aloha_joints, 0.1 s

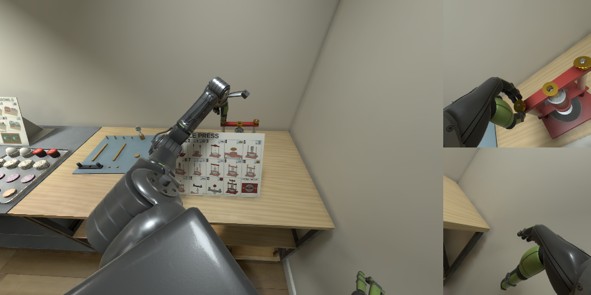R joints 26 47 -90 129 -47 -86 96, 369 -134 71, 58 0 -81, 81 -2 58, 96, tips 15 -12 123, 21 106 124, 4 106 125, -13 107 122, -28 104 102. L joints 33 55 0 90 28 -96 40, 489 569 241, 0 0 -100, -65 -76 0, 24, tips 14 -28 124, 24 -67 125, 6 -67 125, -10 -40 66, -21 -39 59. Torso joints 451. Base. Head 51 43. Camera 75 66 646, 46 57 -68, 78 -63 0
[0.577, 0.969, -0.004, 1.563, 0.492, -1.667, 0.691, 0.25, 0.014, -0.028, 0.124, 0.024, -0.067, 0.125, 0.006, -0.067, 0.125, -0.010, -0.040, 0.066, -0.021, -0.039, 0.059, 0.462, 0.814, -1.574, 2.256, -0.814, -1.495, 1.677, 1.00, 0.015, -0.012, 0.123, 0.021, 0.106, 0.124, 0.004, 0.106, 0.125, -0.013, 0.107, 0.122, -0.028, 0.104, 0.102, 0.451, 0.000, 0.000, 0.000, 0.895, 0.742]

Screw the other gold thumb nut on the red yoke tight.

[0.493, 1.033, 0.090, 1.517, 0.772, -1.504, 0.296, 0.07, 0.016, -0.039, 0.121, 0.023, -0.062, 0.124, 0.006, -0.062, 0.123, -0.010, -0.040, 0.063, -0.021, -0.039, 0.057, 0.461, 0.813, -1.575, 2.258, -0.815, -1.497, 1.676, 1.00, 0.015, -0.012, 0.123, 0.021, 0.106, 0.124, 0.004, 0.106, 0.125, -0.013, 0.107, 0.122, -0.028, 0.104, 0.102, 0.451, 0.000, 0.000, 0.000, 0.892, 0.741]
